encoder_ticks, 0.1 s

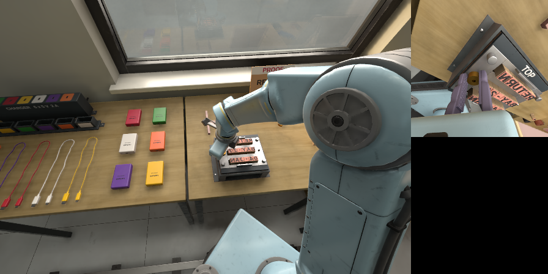R joints -52 26 9 116 -18 43 137, 290 377 84, 0 0 -100, 99 13 0, 21. Torso joints 501. Base. Camera -4 230 628, 45 35 -82, 62 -78 0
1462,2349,2152,3373,1841,2542,3601,21,501,0,0,2048

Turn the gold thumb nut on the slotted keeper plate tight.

1450,2347,2130,3374,1862,2538,3669,36,501,0,0,2048
